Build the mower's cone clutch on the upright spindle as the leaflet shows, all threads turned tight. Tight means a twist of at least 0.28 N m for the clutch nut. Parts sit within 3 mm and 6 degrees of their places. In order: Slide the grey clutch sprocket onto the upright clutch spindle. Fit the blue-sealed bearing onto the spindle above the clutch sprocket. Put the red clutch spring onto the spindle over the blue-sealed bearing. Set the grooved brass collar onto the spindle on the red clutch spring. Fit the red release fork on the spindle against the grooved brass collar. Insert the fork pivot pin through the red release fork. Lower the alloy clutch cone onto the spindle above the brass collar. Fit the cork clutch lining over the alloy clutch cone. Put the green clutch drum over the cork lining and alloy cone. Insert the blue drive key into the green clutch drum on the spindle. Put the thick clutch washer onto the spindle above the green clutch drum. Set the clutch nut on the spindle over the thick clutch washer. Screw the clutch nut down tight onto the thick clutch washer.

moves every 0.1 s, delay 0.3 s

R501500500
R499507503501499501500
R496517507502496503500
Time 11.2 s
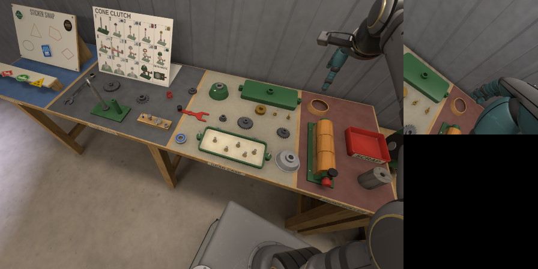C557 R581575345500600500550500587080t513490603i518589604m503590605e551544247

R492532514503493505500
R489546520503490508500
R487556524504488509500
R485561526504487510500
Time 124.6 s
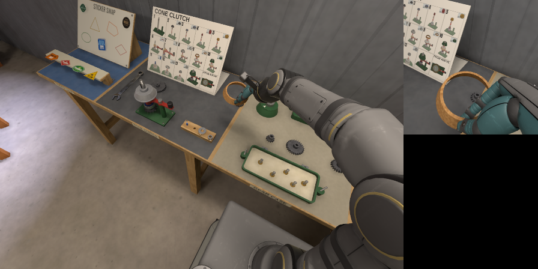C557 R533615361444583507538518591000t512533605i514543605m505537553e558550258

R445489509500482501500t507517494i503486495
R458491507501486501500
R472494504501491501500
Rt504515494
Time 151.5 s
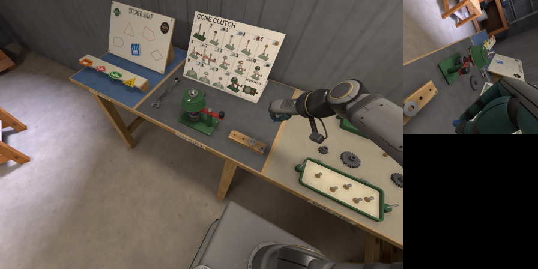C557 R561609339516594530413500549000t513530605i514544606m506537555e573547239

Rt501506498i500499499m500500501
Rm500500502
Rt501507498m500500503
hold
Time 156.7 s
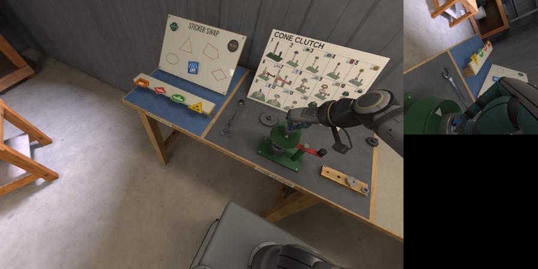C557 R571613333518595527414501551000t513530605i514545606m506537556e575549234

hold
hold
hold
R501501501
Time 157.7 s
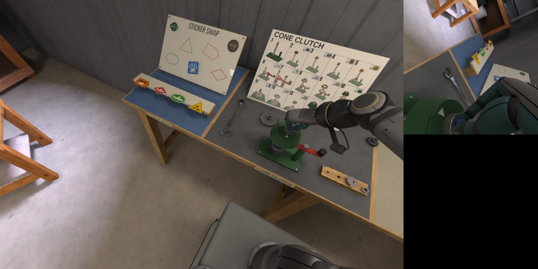C555 R572612335518595527415502553000t513530605i514545606m506537556e575546236

Rt500499500i500501500m500500499
Rt500499500i500502500m500500499
Rt500498500i500503501
Rt500498500
Rt500495500i499509500m500500501
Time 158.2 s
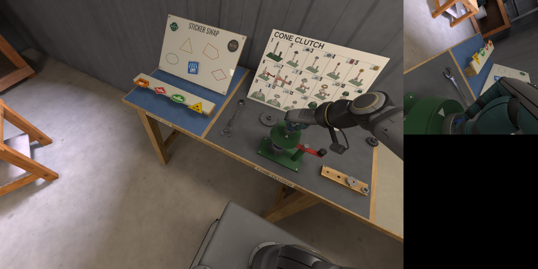C557 R571615334518595527414502552000t513529605i514545606m506537556e575549235

Rt500495499i499509499m500500504
Rt500498500i499506499m500500505
Rt499501499
Rm500500503
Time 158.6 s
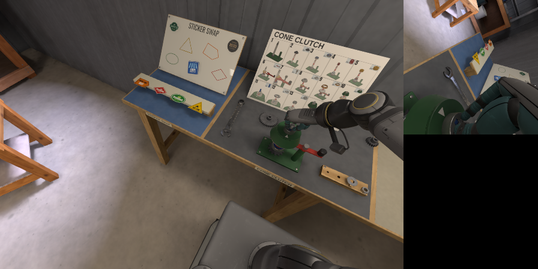C555 R572612335518595527415502553005t513526605i513549606m506537556e575546236

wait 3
R501499500i500499500
R500495499
R500492499
R500491499
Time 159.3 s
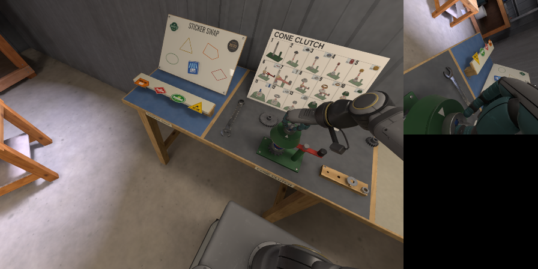C555 R572612335518595527415502553007t512526604i513554606m506537562e575546236

R500492499
R500494499500501500500
hold
hold
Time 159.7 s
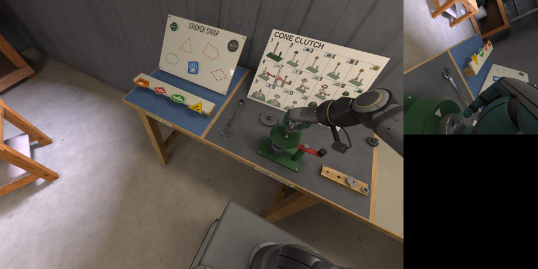C555 R572610334518595527415502553006t512526604i513553606m506537562e575546235

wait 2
Rt500499501i500502500
Rt500491502i499511502
Rt500479502i499524501
Rt500470500i500531499
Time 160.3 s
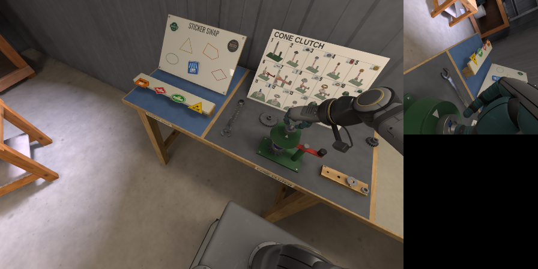C555 R572608334519595527416502554006t512526604i513553606m506537562e574546235

Rt501471497i501526496
hold
hold
Rt500496499
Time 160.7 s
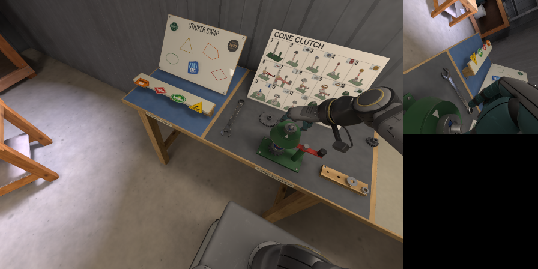C555 R572608334519595527416502554042t512504606i512579607m506537562e574546235

hold
hold
hold
hold
hold
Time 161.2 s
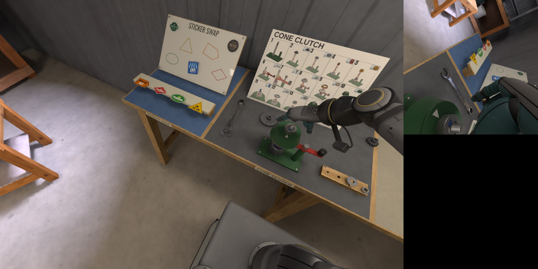C555 R572608334519595527416502554059t513489603i513585605m506537562e574546235

R506498498499503501500t500505501i500495499
R513496495497507502500t500509500i500489492e493497498
R527497489496512503500t500512496i500488491e493498495
R541501484494515504500t500514489i500489487e496499494
R553507479494517505500t500512487i500498494e502502493
R559513476494517506500t500508490i500497495e506503495
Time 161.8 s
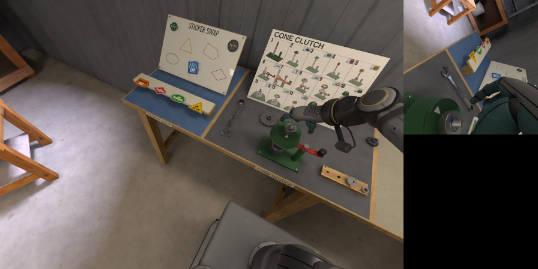C557 R573611332518595524417502556048t513495604i513576602m506537562e574548234

R561519475495517506500i500498498
R559524474495516505500t499500500i500498499
R559528474496516505500t500502501i500496499m500500498
R558529473496516505500t500501500i500499500m499500500
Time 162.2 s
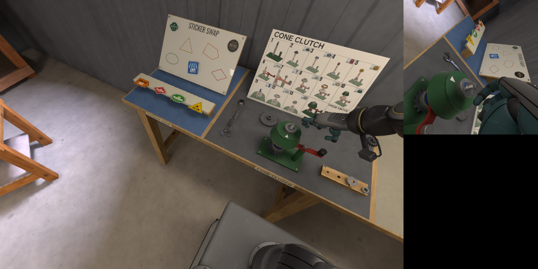C555 R591610326516598515430501571031t513509592i513570593m506537562e573546232

R558530473496516505500t500501499
R558530473496516505500i500501500
R557532473496516505500t500500499m500500501
R556534473497517506500
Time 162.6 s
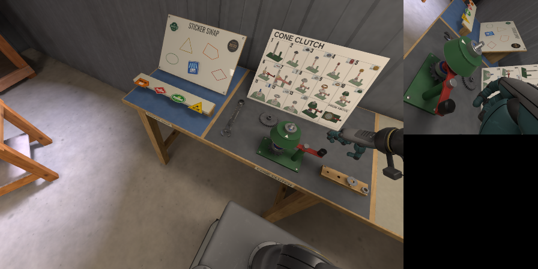C555 R607618318513599509442500582028t513511592i513567592m505537561e579548231

R551535475497517506500
R544534478497516506500
R531528485498514505500
R518520491498511504500
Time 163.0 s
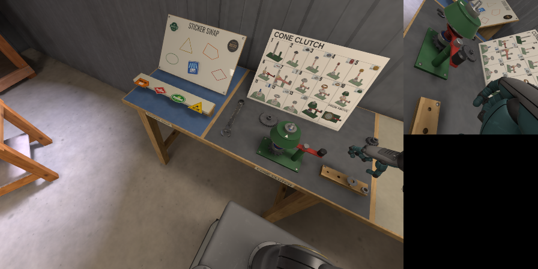C555 R627629307506600503460500592028t513511591i513567592m505537562e588554229

R508511496499507502500
hold
hold
R501500500
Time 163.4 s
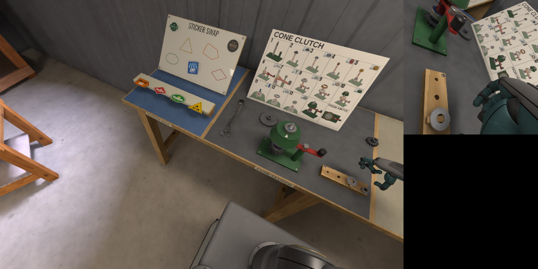C555 R637638302500600500474500597028t513511590i513567592m505537563e594560228

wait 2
R494508501
R488516502
R486524502
R487526502501500500500
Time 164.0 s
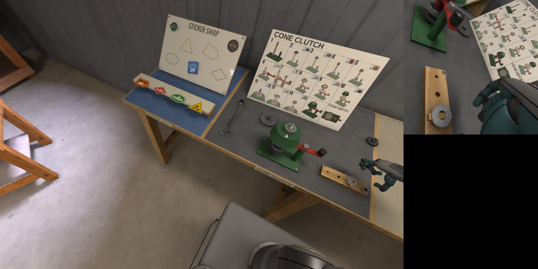C555 R637639302500600499476501597028t513511590i513567592m505537563e595560228

R491525501
R494521501
R497514500
hold
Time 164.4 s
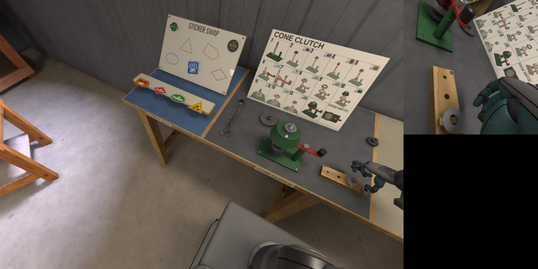C555 R634645302500600500476500597028t513511590i513567592m505537563e595561228

hold
hold
hold
Rt501505500i501495500
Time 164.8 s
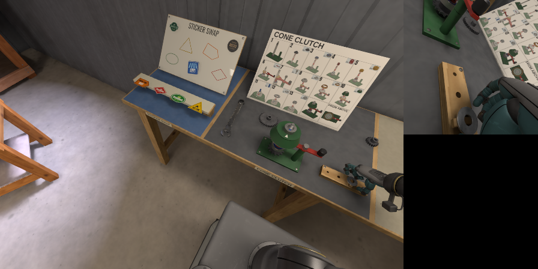C555 R632651303500600500476500597028t513511590i513567592m505537563e597563227

hold
Ri501495500
Rt500503500i500495500
Ri500495500
Ri500495500
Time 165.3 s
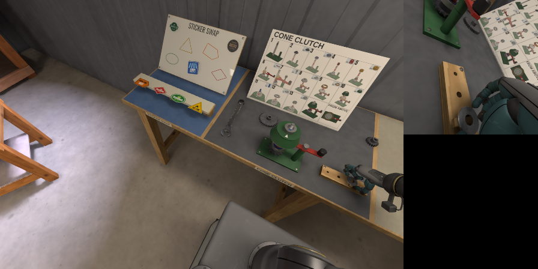C555 R632651303500600500476500597023t514515591i514563592m505537563e597563227

Rt500502500i500495500
Rt500499500i500499500
Rt500502499i500497498m500500498
Rm500500497
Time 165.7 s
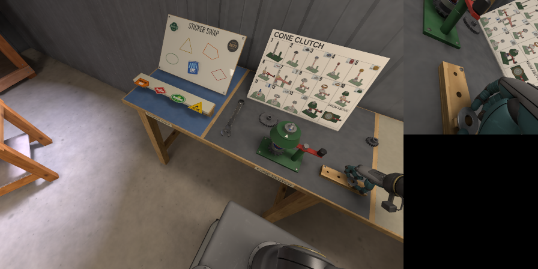C555 R632651303500600500476500597019t513517591i514559592m505537563e597563227

R500495501t501505499i501495499
R499487501500499500500m500500497
R493475505500498500500i501494499m500500497
R483463511499495501500i501494498
R472455518499494501500m500500497
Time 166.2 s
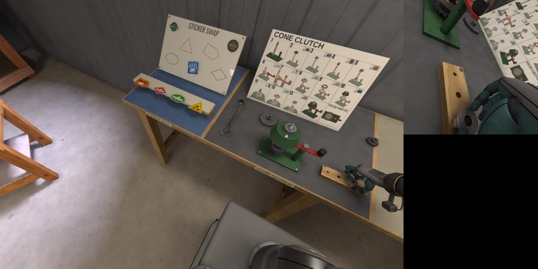C555 R632650303500600500476500597017t514517591i514558592m505537560e597563228

R462452524499493502500
R455453529500493502500
R450456532500493502500t499504498m500500498
R447460533499493502500
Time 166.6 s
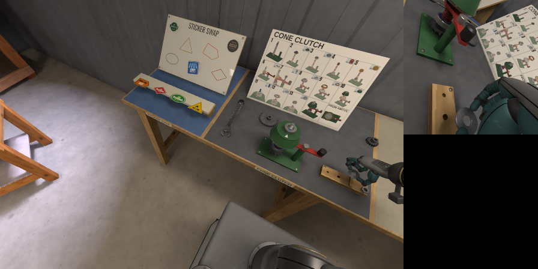C555 R626638306500600500471500596017t515518591i514558592m505537556e592558229

R445464534499493502500
R444467535499493502500m500501498
R443469536500493503500
R444471535500493503500
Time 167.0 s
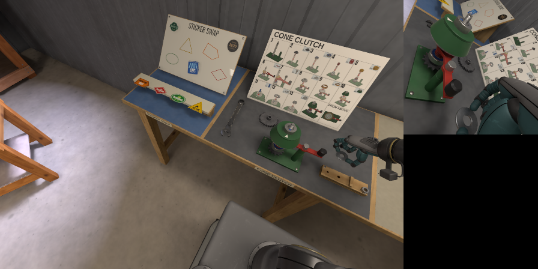C555 R611624317498600499464500593017t514518591i514558592m505537554e583550233

R446473534500493503500
R453476530499494502500
R463481524499495502500
R476487516
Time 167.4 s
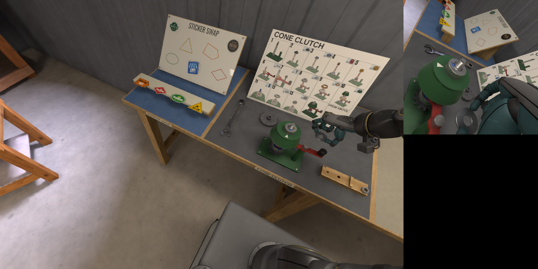C555 R592614329496600498457500590017t514518591i514558592m505538553e576546239

hold
hold
hold
R500500501
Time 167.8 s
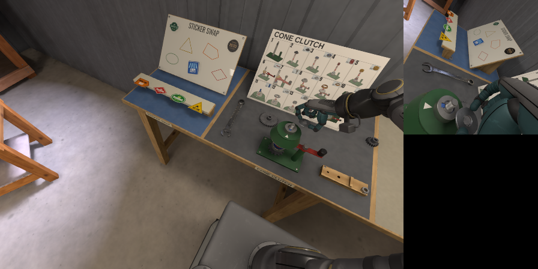C557 R579611335494600496451500587018t514518591i514558592m505538553e573548243

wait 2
R492501500501500500500
R483503500
R481505499
R486507499
